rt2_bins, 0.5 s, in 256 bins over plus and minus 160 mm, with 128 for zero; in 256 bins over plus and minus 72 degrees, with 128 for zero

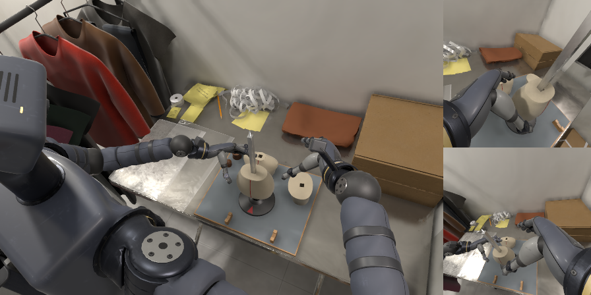R 466 -256 405, -4 74 -67, 100 5 0, 96, tips 15 -12 123, 21 106 124, 4 106 125, -13 107 122, -28 104 102. L 502 -45 169, -6 -77 -64, -100 9 -1, 96, tips 15 20 119, 21 -112 121, 4 -114 121, -13 -114 117, -28 -112 97. Base. Camera 44 -444 1005, 45 47 -76, 59 -79 -14

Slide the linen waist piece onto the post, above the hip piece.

0 128 128 128 128 128 128 0 128 128 128 128 128 128 128 128 128 128 128 128 128 128 128 130 148 132 128 128 128 0 128 128 128 128 128 128 128 128 128 128 128 128 128 128 128 128 128 128
